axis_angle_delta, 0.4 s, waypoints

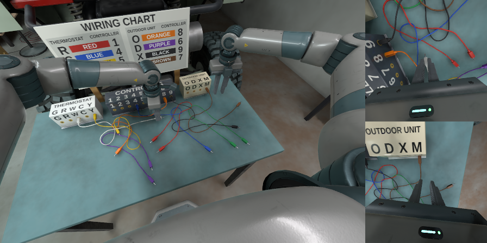R 607 -377 94, 0 0 -100, -18 -98 0, 26. L 591 -54 33, 1 0 -100, -99 14 -1, 11. Base. Camera 126 -25 633, 55 -18 -82, -32 -95 0

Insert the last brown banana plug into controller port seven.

right position: -4.4 -9.2 -1.2; rotation: 0.00 0.00 -1.00 42.1
left position: -0.2 1.3 5.4; rotation: -0.02 0.02 -1.00 29.0; gripper: 0.0
base: 0.0 0.0 0.0
